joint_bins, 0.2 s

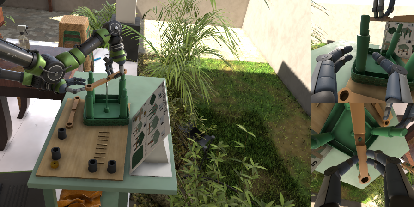R joints -36 45 70 -28 -109 -108, 599 131 225, -16 17 -97, -66 71 23, 15, tips 0 -16 144, 12 17 146, -12 17 146. L joints 8 -35 109 105 -46 -22, 444 188 125, 100 7 0, 7 -100 -1, 47, tips 0 32 145, 12 -31 147, -12 -31 147. Torso joints 645. Base. Camera 512 -1179 950, 20 81 -56, 98 -17 10

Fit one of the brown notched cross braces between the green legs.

128 126 126 129 131 130 1 128 128 128 128 128 128 128 128 128 128 128 128 128 128 128 94 128 128 128 128 128 128 128 128 128 128 128 128 128
